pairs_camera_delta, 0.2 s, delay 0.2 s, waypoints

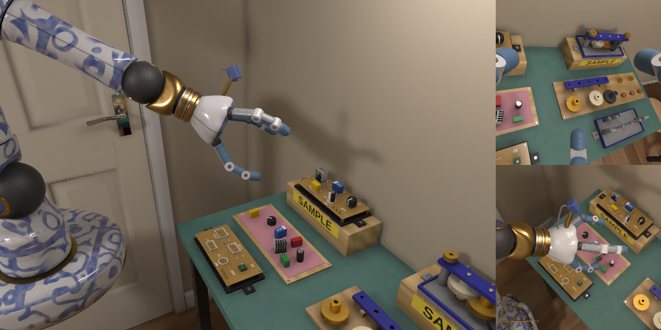R 38 -37 711, 89 43 13, -12 52 -85, 108, tips 0 -64 147, 53 31 147, -53 31 147. Base. Camera 658, -2 -87 -49

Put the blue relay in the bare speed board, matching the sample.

position x=+20 y=+28 z=+115 rotation rx=+12.1 ry=-16.6 rz=+6.5 grip=-16 thumb thumb_x=+0 thumb_y=+4 thumb_z=+0 index index_x=-9 index_y=-5 index_z=+0 middle middle_x=+9 middle_y=-5 middle_z=+0 | base forward=+0 left=+0 turn_left=+0.0
